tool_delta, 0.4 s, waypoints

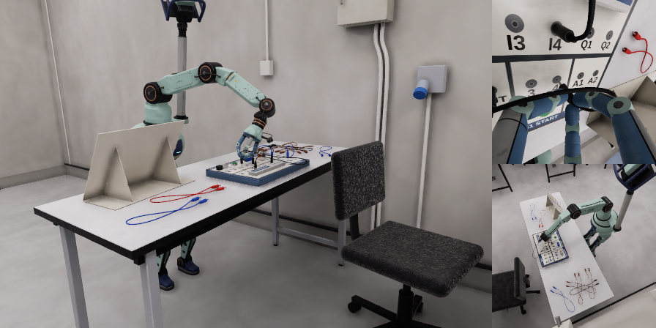R -29 333 1571, -49 81 -32, -70 -59 -40, 7, tips 0 -17 147, 9 3 144, -9 2 143. Base. Camera 1174, -1 23 97, 100 3 0

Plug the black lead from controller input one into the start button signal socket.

R499496505501500500493t500500500i490498496m509500495 B500500500
